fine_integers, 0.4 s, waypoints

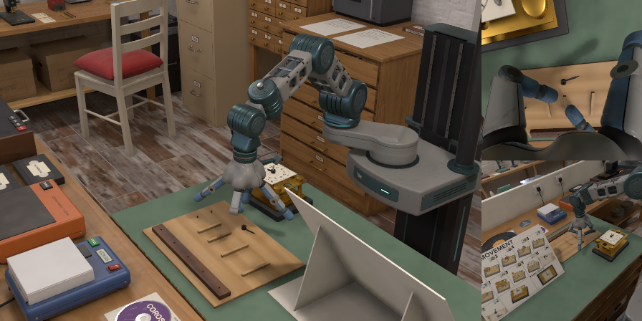R 593 -3 881, 3 -4 -100, 76 65 0, 23, tips 0 -21 128, 124 0 139, 0 21 127, -124 0 138. Base. Camera 1292 1094 1725, -47 -75 -47, -84 54 -1
59339,-336,88120,13039,28145,-363,2279,0,-2070,12771,12361,0,13853,0,2109,12746,-12397,0,13819,0,0,0

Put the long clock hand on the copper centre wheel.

59235,-118,82060,13169,28153,-333,2250,0,-2054,12766,12335,0,13903,0,2118,12738,-12414,0,13781,4,-2,-1
